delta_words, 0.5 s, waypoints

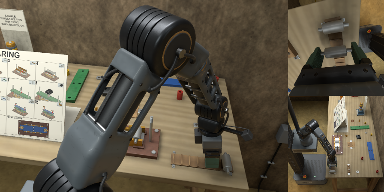R 232 617 533, 18 98 -2, -13 0 -99, 80. Base. Camera 1522, 2 60 80, 100 -3 0

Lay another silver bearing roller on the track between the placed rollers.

R left 46 up 100 away 16 close 10 B500500500
